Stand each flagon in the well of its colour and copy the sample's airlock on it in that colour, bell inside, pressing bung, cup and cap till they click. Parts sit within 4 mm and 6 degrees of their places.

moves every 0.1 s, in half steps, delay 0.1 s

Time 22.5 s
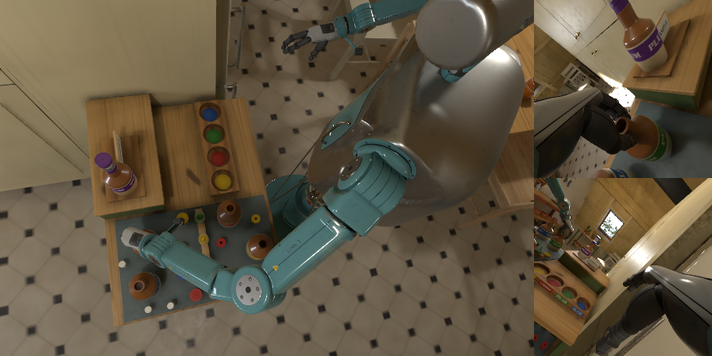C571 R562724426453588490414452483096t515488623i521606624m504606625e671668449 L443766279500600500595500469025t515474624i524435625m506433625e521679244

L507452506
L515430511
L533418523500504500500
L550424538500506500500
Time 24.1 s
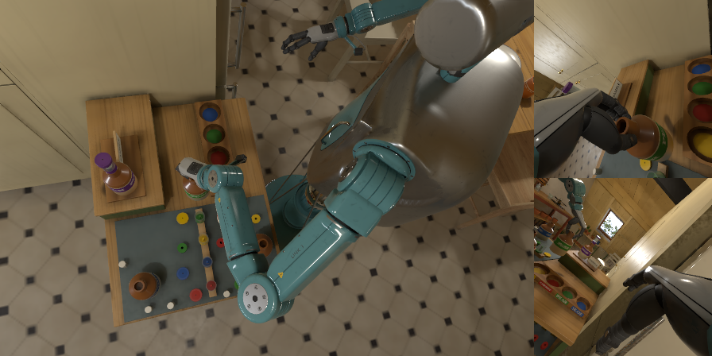C571 R562724426453588490414452483096t515488623i521606624m504606625e671669449 L483740324500600499586500449025t515474624i524435625m507434625e524679241

L536498593502510499500e494558571
L532500595500510500500e493552578
L528502596500510500500e494546582
L524504596500510500500e495540584
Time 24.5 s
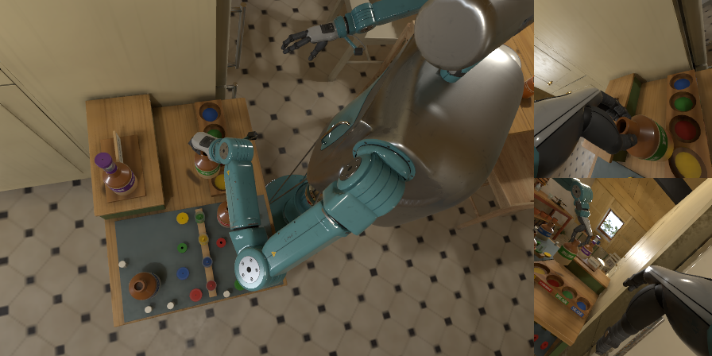C571 R562724426453588491414452483096t515488623i521606624m504606625e671668449 L490740344500600500582500443025t515474624i524435625m507434625e524692255

L519506596500510500500e496534586
L515508595502510499500e497528588
L509512598502508499500e499522589
L506518595503506501500e499514589
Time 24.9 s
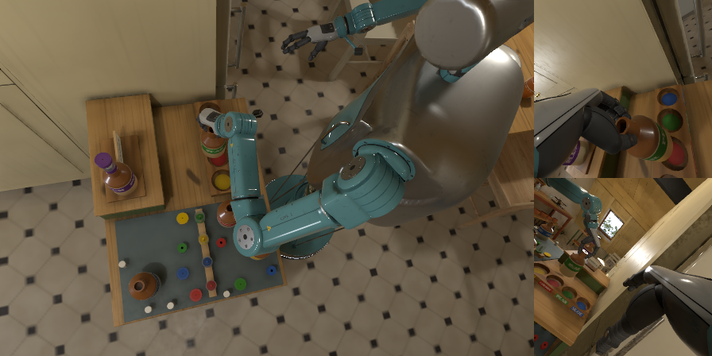C571 R562724426453588490414452483096t515488623i521606624m504606625e671669449 L494744367501600500578499437025t515474624i524435625m507434625e523700279

L502522585501506502500
L498526570
L497524546
L496520523
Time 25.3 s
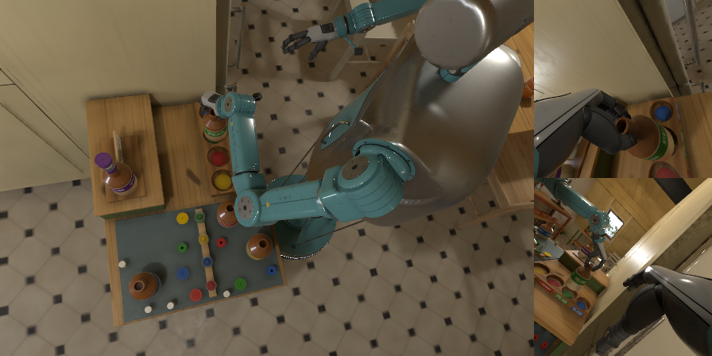C571 R562724426453588490414452483096t515488623i521606624m504606625e671669449 L494750382500600499576499435025t516474624i525435625m507434625e524702294

L499512507
hold
hold
hold
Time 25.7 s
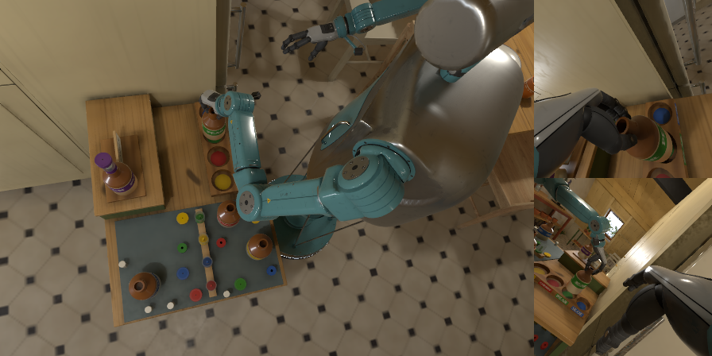C571 R562724426453588490414452483096t515488623i521606624m504606625e671669449 L494752383500600500576500435025t515474624i525435625m507434625e525702295

hold
hold
hold
hold
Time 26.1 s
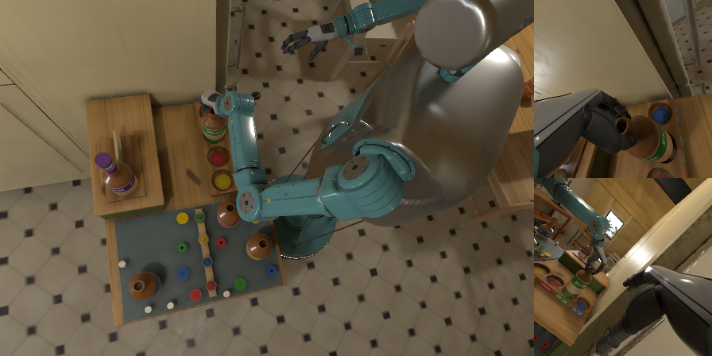C571 R562724426453588490414452483096t515488623i521606624m504606625e671668449 L494752383500600500576500435025t516474624i525435625m507434625e525702295

L502494499
hold
hold
hold
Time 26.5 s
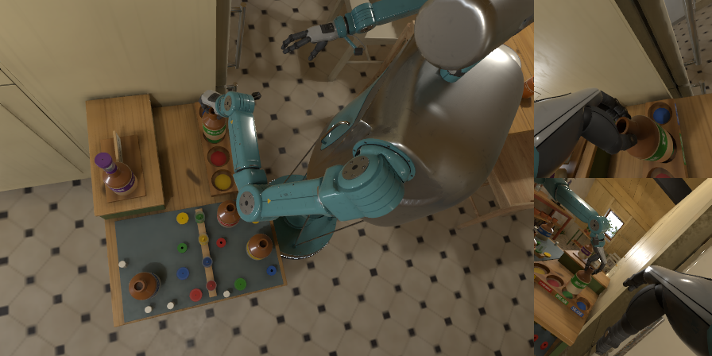C571 R562724426453588490414452483096t515488623i521606624m504606625e671668449 L494752383500600500576500435025t516474624i525435625m507434625e525702294

L501502502498500501500
L503512501497500503500
L503522501
L503528501
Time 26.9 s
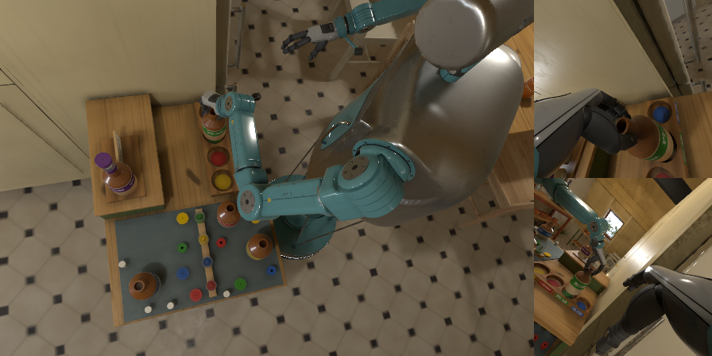C571 R562724426453588490414452483096t515488623i521606624m504606625e671668449 L494755383499600498576500435025t516474624i525435625m507434625e526703295

L500532500
L500532500
L500526500
L502520499
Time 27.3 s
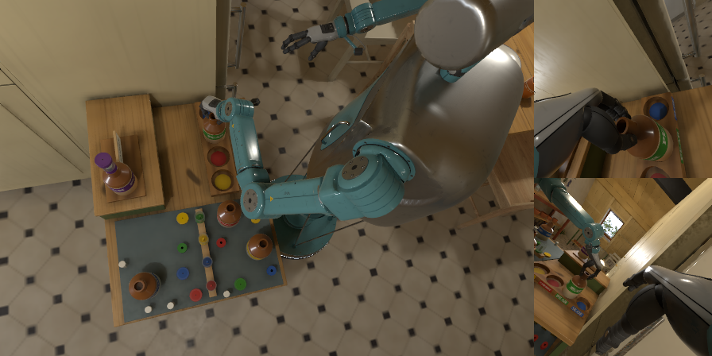C571 R562724426453588490414452483096t515488623i521606624m504606625e671668449 L494762383499600498576500435025t516474624i525435625m507434625e527704296

L502512499t503473490i497515495m499513495
L503506501
L501500502
hold
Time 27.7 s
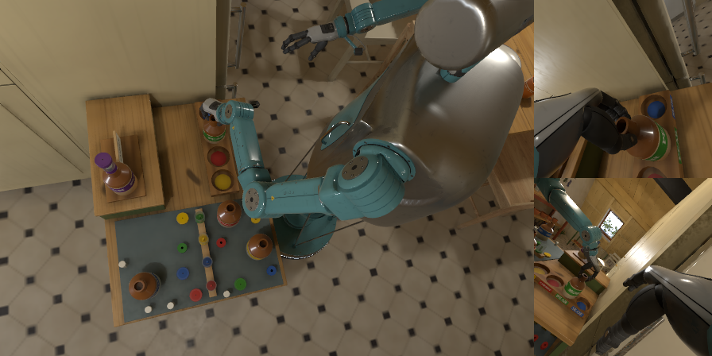C571 R562724426453588490414452483096t515488623i521606624m504606625e671668449 L494765383499600499576500435025t516474624i524435625m506434625e529704297

hold
L499502498t502479494i498511497m500510497
L502502499t500493498i499504499m500503499
L502500499t500501500i500499500m500499500
Lt500501500i500499500m500499500
Lt500501500i500498500m500498500
Lt500502500i500498500m500498500
Lt500505500i500494500m500494500
Li500494500m500493500
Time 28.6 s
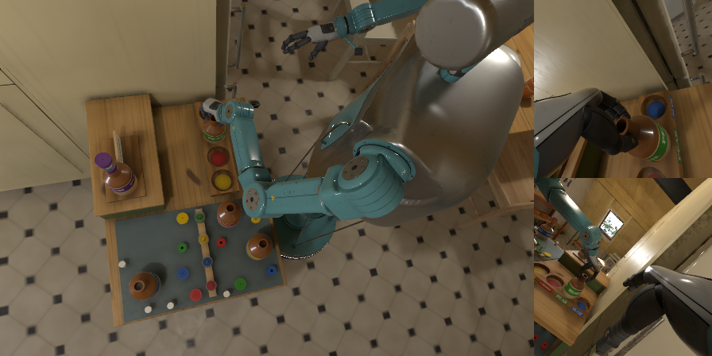C571 R562724426453588490414452483096t515488623i521606624m504606625e671669449 L494765383499600499576500435032t516477624i524431626m506430625e529704297

Lt499503500i500496500m501496500
L499502498t499500500m501500500
hold
hold
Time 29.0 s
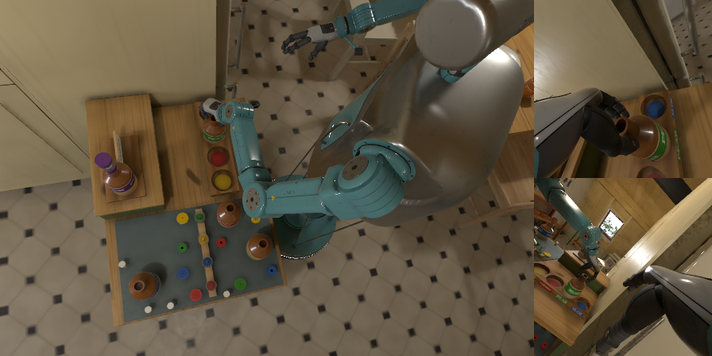C571 R562724426453588490414452483096t515488623i521606624m504606625e671669449 L494765383499600499576500435040t515481624i524426626m506425625e529704297

hold
L500484500t500505500i500495500m500495500
L500468500t500511500i500489500m500489500
L500458500t500511500m500489500
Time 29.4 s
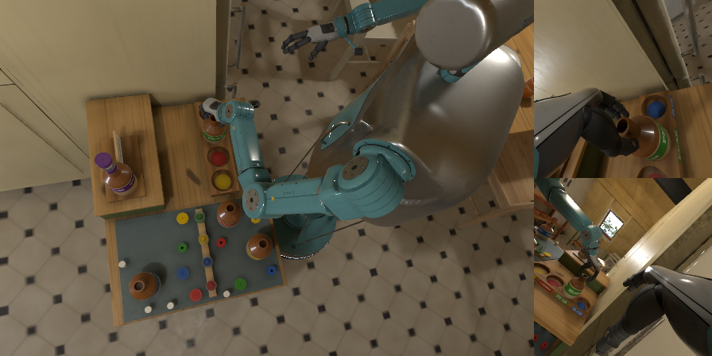C571 R562724426453588490414452483096t515488623i521606624m504606625e671668449 L494762383499600499576500435049t515485624i524421626m507421626e528704296

L499456498t500507500
L492456481
L483458459500498500500e479488459
L474464431500490500500e481488438
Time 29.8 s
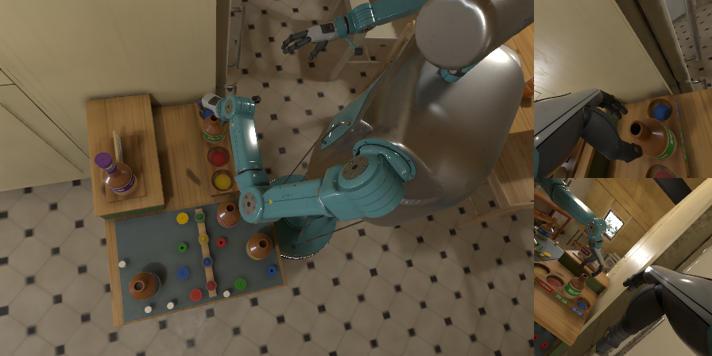C571 R562724426453588490414452483096t515488623i521606624m504606625e671668449 L493754380499600499576500435062t515491624i524415626m507415625e526703294

L468470410500482500500e487488425
L465478398499476498500e495488418
L463482394500472500500e500486420
L461486393500468500500e503484423
